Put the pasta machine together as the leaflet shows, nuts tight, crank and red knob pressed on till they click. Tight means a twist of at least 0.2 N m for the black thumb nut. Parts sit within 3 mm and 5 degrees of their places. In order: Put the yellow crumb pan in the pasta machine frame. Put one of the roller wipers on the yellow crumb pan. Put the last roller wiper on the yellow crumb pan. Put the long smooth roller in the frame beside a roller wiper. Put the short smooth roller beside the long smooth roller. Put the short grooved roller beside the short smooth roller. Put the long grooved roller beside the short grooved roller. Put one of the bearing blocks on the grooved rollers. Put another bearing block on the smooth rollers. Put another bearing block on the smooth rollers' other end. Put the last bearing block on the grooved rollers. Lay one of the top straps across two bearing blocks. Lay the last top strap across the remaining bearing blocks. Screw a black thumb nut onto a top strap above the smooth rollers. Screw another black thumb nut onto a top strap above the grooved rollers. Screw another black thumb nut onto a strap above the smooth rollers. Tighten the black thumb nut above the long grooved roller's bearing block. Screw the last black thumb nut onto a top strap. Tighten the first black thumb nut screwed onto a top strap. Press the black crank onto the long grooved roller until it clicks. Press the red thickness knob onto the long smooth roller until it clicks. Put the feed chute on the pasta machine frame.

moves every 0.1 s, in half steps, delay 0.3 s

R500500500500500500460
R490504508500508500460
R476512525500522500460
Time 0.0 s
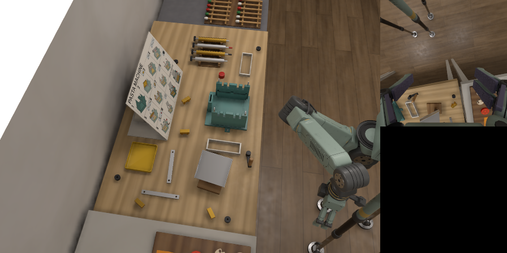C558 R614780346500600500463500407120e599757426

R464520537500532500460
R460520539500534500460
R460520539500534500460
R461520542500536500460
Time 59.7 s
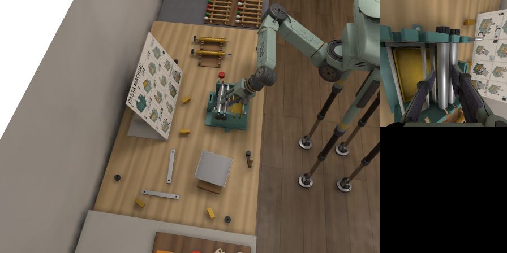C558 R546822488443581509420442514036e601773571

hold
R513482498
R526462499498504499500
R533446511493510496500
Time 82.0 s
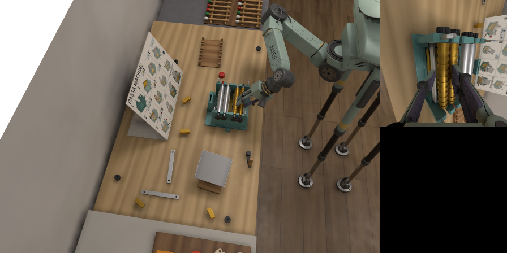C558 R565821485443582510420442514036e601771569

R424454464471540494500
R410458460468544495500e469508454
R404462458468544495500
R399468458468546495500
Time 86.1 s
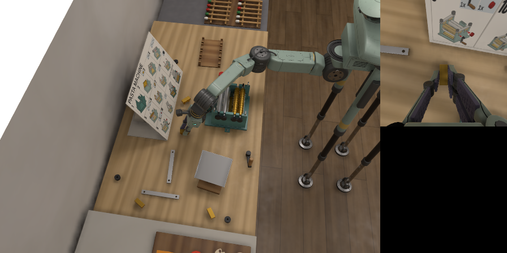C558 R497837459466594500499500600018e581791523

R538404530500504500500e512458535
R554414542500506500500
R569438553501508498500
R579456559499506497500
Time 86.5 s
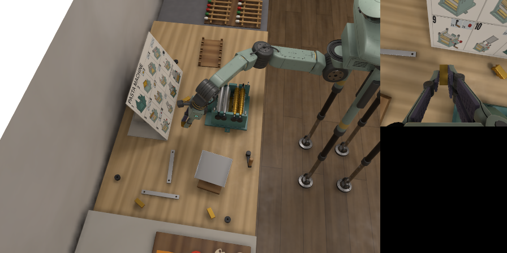C558 R501818462465594500501500600018e583781527

R585474565499506497500
R590488568499506497500
R590496568501506498500
R588496567501506498500
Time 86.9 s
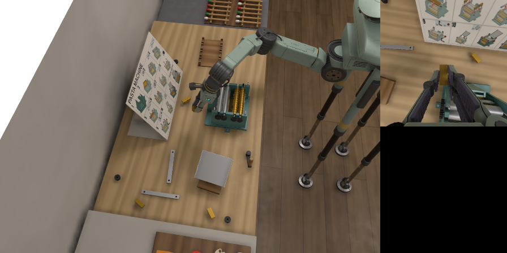C558 R516805473465594502506500600018e588776545

R589496565500506496500e539504579
R591498566499506497500e541508576
R590498568501506498500e550502576
R590498568501506498500e569478576
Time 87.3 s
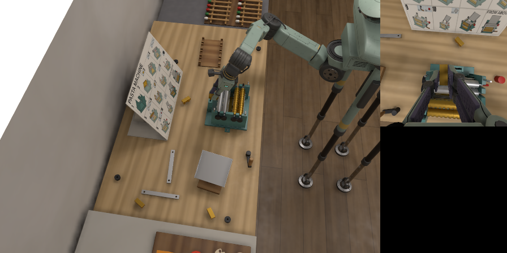C558 R535804488465593503510500599018e596775565

R585502565499506497500e573478569
R577510558499506497500
R552528538
R525542517
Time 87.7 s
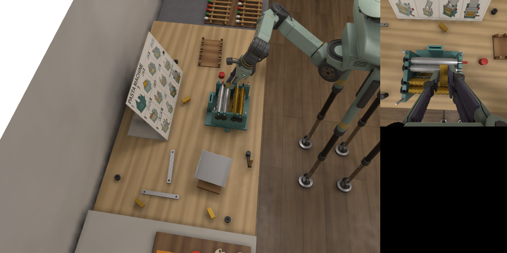C558 R555803502465593505514500599018e610773581

R507532504
R502512501
hold
hold
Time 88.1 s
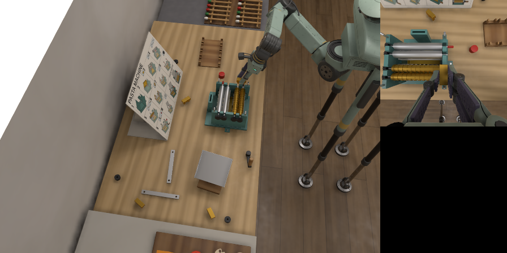C558 R564809509466594505516500599018e615776587

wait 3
R500502500
R497506501503502499500
R497516501
R500524500500500500500
R502520501
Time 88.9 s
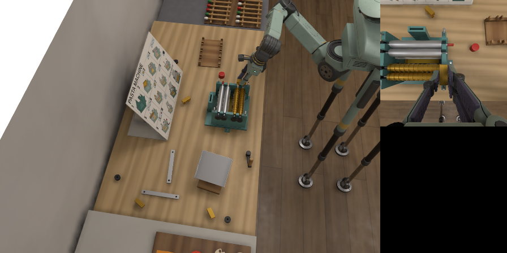C558 R564810509466594505516500599018e615776587

R501512503
R500506500
R499502497
R500500496
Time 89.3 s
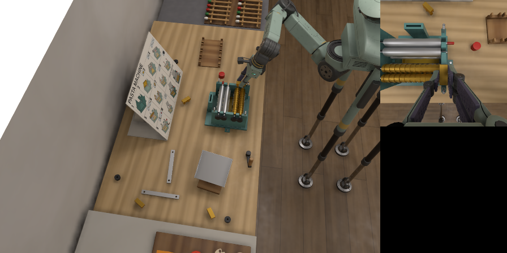C558 R564814509466594506517500599018e615778588

hold
R500502500
R500504500
R500506500
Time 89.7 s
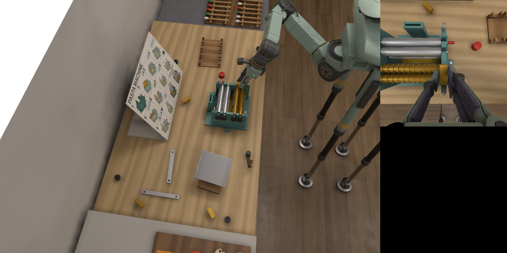C558 R564815509466594506517499599018e615778588

R502504501
hold
R500500500
hold
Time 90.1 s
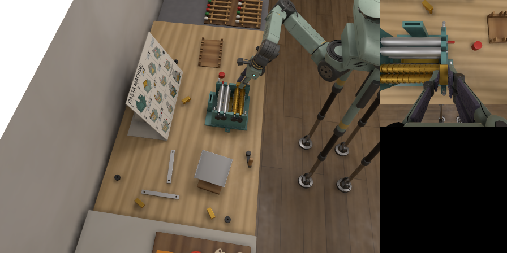C558 R564816509466594506517499599018e615778588

hold
R500500500500500500511
hold
hold
hold
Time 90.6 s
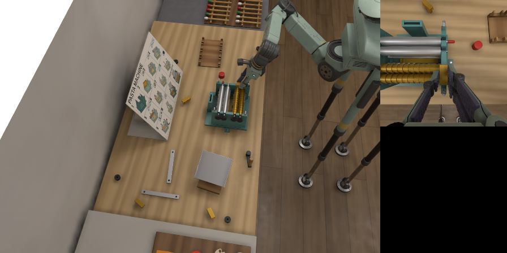C558 R564816509466594506517500599018e615778588

hold
hold
hold
hold
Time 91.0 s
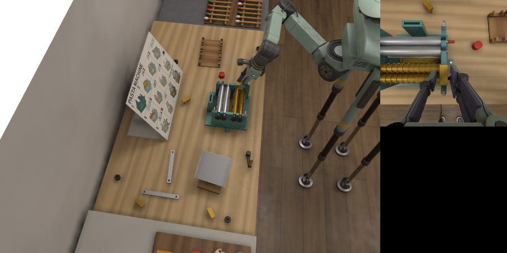C558 R564816509466594506517500599029e615778588

R505480499
R510460495500502500507
R495452478500506500500
R474456458500512500500
R451466442499518497500e449464430
R435474433499520497500e443468417
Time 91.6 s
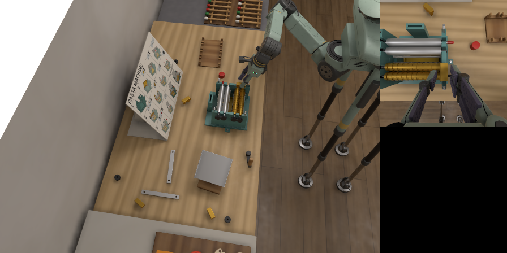C558 R564809507466594507519500598036e614774586

R430482430500520500500e446474412
R428486429499520502500
R428490429499520502500
R427492428499522502500
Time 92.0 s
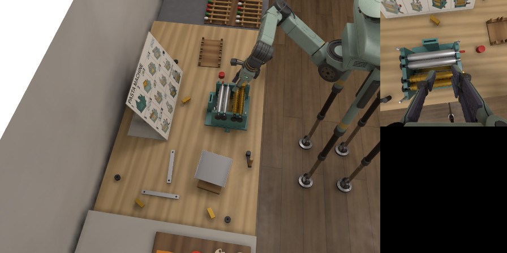C558 R552803493469595511532499595036e602767568

R427496428501522503500
R427500428501520503500
R427506428501520503500
R428516429501520503500
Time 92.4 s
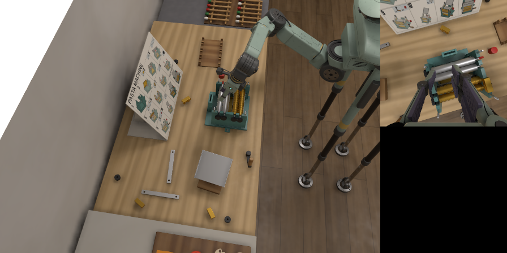C558 R536801478472595516547499588036e593764547

R432532434500520504500
R437550439500518504500
R446568449500514504500
R456582457501512503500
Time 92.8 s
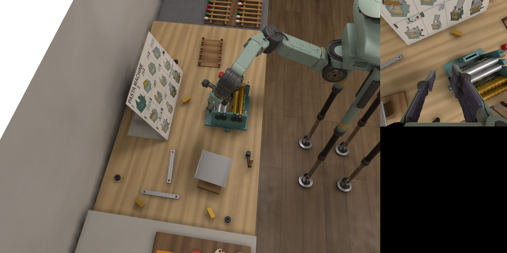C558 R521804463474594520560499580036e588768522

R468584472501508503500
R479578480
R490548494499502502500
R496518500
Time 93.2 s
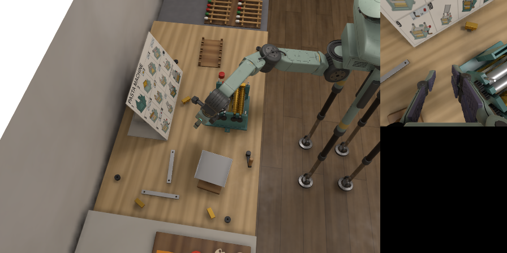C558 R512820453476594523567499574036e585777506

hold
hold
hold
B501503500
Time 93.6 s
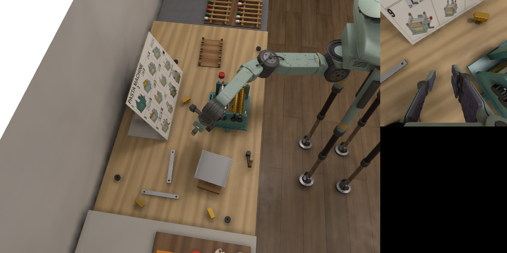C558 R511826452475594523568500573036e585780506

B503507500
B506511500
B508515501
B510520501
R501500498 B512525501
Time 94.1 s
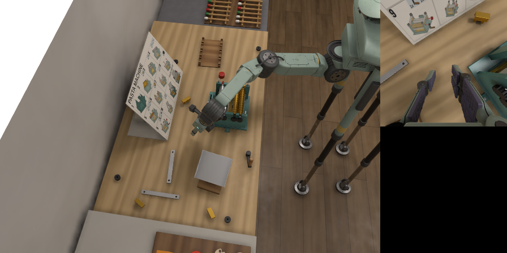C558 R509826451475594523568500573036e583780504

B514528501
B516531501
B518534501
B519537501
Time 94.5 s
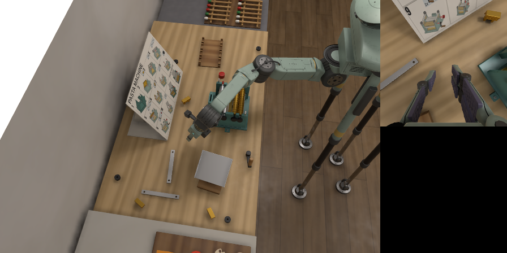C558 R504826442475594523568500574036e576780494

B520540502
B521542502
B522543501
B522543501
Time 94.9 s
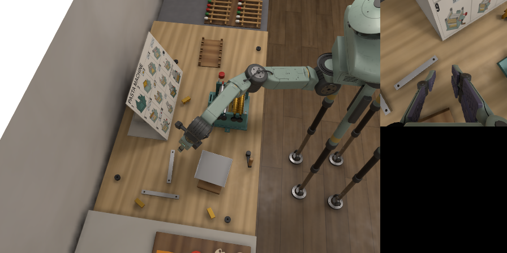C558 R493826428475594523567500574036e566780480

B522544502
B521544502
B521543501
B521542501
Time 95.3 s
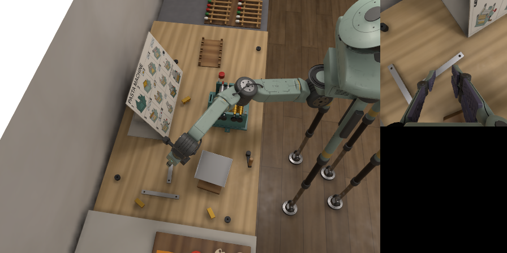C558 R481826410475594523567500574036e553780462

B521540502
B520539502
B518537501
B516533501
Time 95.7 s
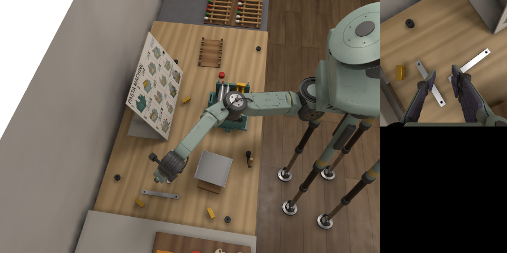C558 R469826392475594523567500574036e541780445

B515530501
B514526501
B512522501
B509518501
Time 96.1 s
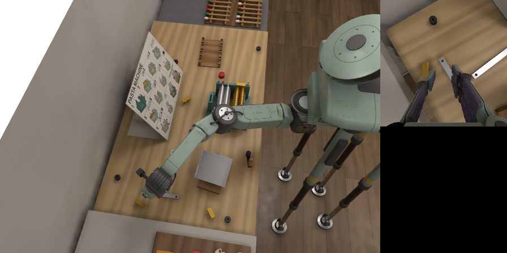C558 R460826377475594523567500575036e532780431

B506514500
B505510500
hold
hold
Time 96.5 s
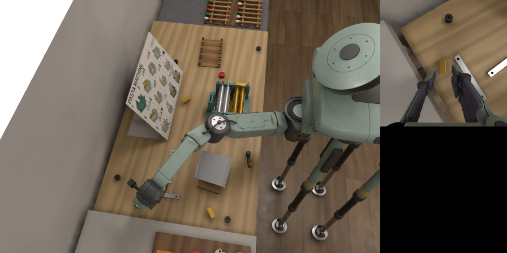C558 R454826369475594522566500575036e526780423

hold
hold
hold
hold
